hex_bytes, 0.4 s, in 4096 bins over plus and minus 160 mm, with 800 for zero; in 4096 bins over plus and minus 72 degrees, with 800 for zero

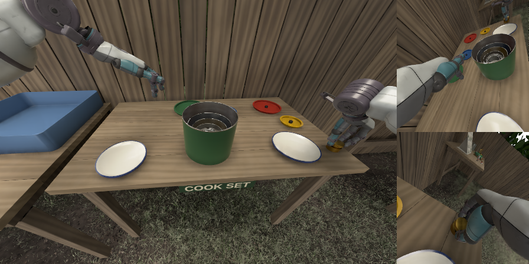R 612 393 418, 3 100 0, 100 -3 8, 37, tips 21 23 153, 34 80 154, 8 80 154. L -211 199 446, -1 100 0, -72 0 -69, 0, tips 73 -128 91, 30 -112 155, 6 -160 147. Base. Head -4 39. Camera 439, 0 63 78, 100 0 0

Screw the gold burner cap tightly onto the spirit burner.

80E80178480980272FD17800800800800800800800800800800800800800800800FFF800800800800800800800800800800800800800800
